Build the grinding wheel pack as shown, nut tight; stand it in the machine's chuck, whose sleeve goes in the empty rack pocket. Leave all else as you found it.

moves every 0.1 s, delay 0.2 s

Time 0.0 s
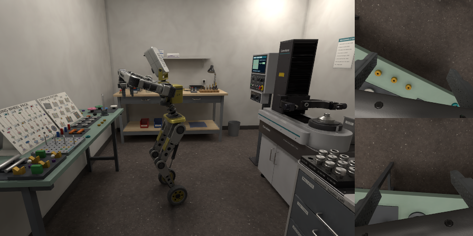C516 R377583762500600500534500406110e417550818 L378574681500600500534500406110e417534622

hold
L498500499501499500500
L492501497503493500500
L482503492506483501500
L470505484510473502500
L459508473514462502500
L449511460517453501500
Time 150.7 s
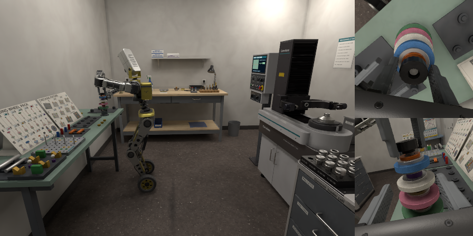C516 R301589763516500401401500484069e338567868 L303579749500600500439500420048e327539683

L500500500500446500500e503490499
L500500500500447500500
L500500500500447500500
L500500500501446500500
L500500500501446500500
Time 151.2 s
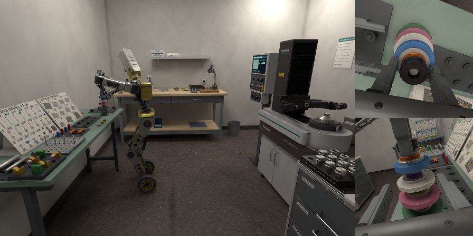C516 R301589763516500401401500484069e338567868 L303579749500600500532500405048e328534682

L500499500500447500500
L500500500500447500500e504488501
L500500500500447500500
L500500499500447500500
L500500500500446500500
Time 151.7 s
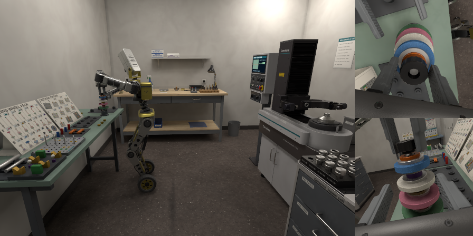C516 R301589763516500401401500484069e338567868 L303579749500600500599500484048e330529682

L500500500501446500500
L500500500500447500500
L500500500500447500500
L500500500500447500500e506486503
L500499500500447500500
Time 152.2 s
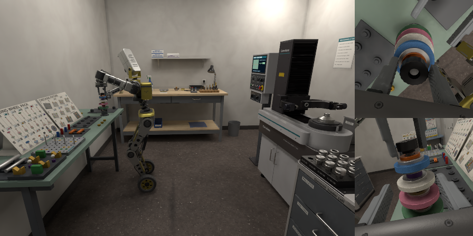C516 R301589763516500401401500484069e338567868 L303579749500600500568500574048e332525683

L500499500500447500500
L500500500500446500500
L500500500500446500500
L500500500500447500500
L500500500500447500500
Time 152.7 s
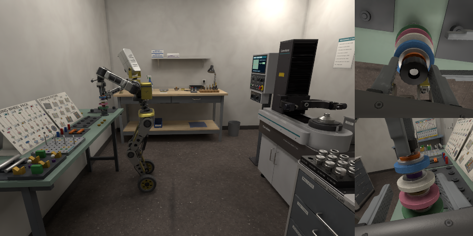C516 R301589763516500401401500484069e338567868 L303579749500600500476500597048e335518685

L500500500500447500500e510485507
L500500500500447500500
L500500501500447500500
L500500500500455500500
L500500500500475500500
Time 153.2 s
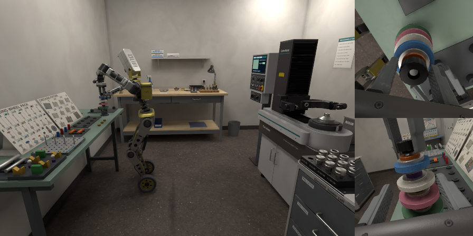C516 R301589763516500401401500484069e338567868 L303579749500600500406500534048e340511688

L500500500500492500500
hold
L500499500500500500460
L500500500500501500460
L500500500500501500460
